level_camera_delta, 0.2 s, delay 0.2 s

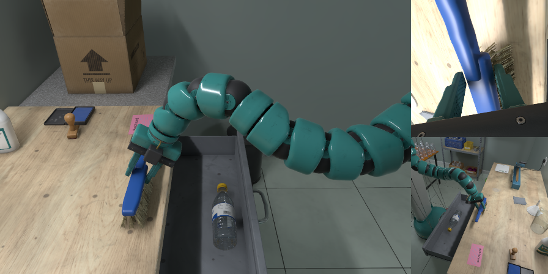R -165 498 603, -50 87 0, 87 50 0, 38. Camera 1456, 0 55 84, 100 1 0

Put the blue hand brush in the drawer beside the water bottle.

R546479507500500500462
